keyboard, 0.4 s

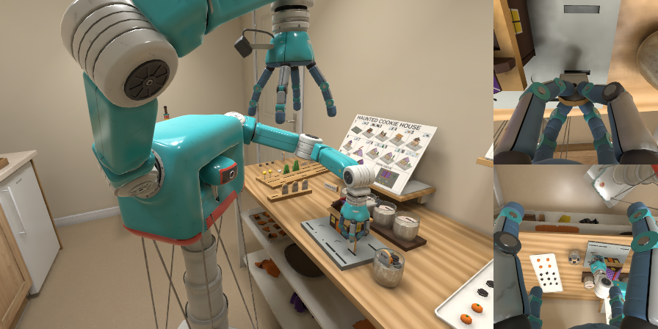R 75 67 473, 0 100 0, 35 0 94, 126, tips 0 -73 123, 72 0 123, 0 72 123, -72 0 123. L 323 520 713, 0 100 -1, 88 -1 -47, 10, tips 0 11 123, 12 0 123, 0 -12 122, -11 0 124. Base. Camera 598, -2 33 94, 100 5 0

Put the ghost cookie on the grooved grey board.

L> d3 f3 s2 k1 e1 x10 thumb 0 -1 -1 index 0 1 0
